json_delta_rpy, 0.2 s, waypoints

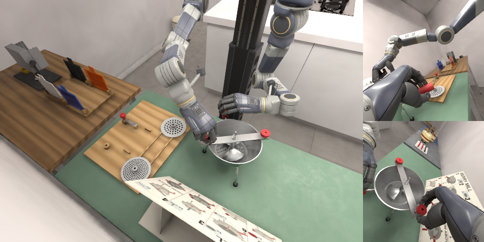R 591 167 194, 0 0 -100, 11 99 0, 23, tips 15 29 124, 24 66 126, 7 66 125, -10 42 56, -22 42 51. L 388 137 144, 23 -71 -66, -51 49 -70, 18, tips 16 -31 124, 22 -63 125, 4 -63 125, -12 -62 122, -27 -60 109. Base. Camera 916 357 710, -49 -43 -76, -60 80 -5

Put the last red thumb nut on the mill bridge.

{"right": {"position": {"x": -0.6, "y": -1.3, "z": -0.8}, "grip": 0.08, "thumb": {"thumb_x": 0.8, "thumb_y": 9.6, "thumb_z": -2.8}, "index": {"index_x": -0.7, "index_y": -3.6, "index_z": -1.0}, "middle": {"middle_x": -0.5, "middle_y": -4.8, "middle_z": -1.7}, "ring": {"ring_x": 0.4, "ring_y": -1.1, "ring_z": 1.0}, "little": {"little_x": 0.7, "little_y": -0.8, "little_z": 0.6}}, "left": {"position": {"x": 0.0, "y": -1.1, "z": -0.6}, "rotation": {"roll": 0.3, "pitch": 0.2, "yaw": 0.5}, "grip": 0.03, "thumb": {"thumb_x": 0.5, "thumb_y": -11.1, "thumb_z": -3.0}, "index": {"index_x": -1.2, "index_y": 6.7, "index_z": -1.8}, "middle": {"middle_x": -0.5, "middle_y": 1.9, "middle_z": -1.3}, "ring": {"ring_x": 0.3, "ring_y": 2.6, "ring_z": -0.8}, "little": {"little_x": -0.3, "little_y": 1.6, "little_z": -0.7}}, "base": {"forward": -0.3, "left": 0.3, "turn_left": 0.0}}
